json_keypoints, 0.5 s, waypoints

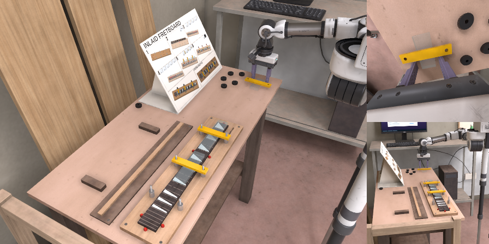R 612 -307 25, 0 -1 -100, 100 3 0, 53. Base. Camera 175 887 753, 46 -64 -62, -82 -57 -2
{"arm": {"points": [612.2, -305.9, 145.3, 575.4, -307.8, 25.4, 648.7, -305.6, 25.3]}, "base": [0.0, 0.0, 0.000]}

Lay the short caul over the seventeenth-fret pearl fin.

{"arm": {"points": [611.9, -305.8, 133.7, 595.2, -306.9, 13.8, 628.5, -306.2, 13.7]}}
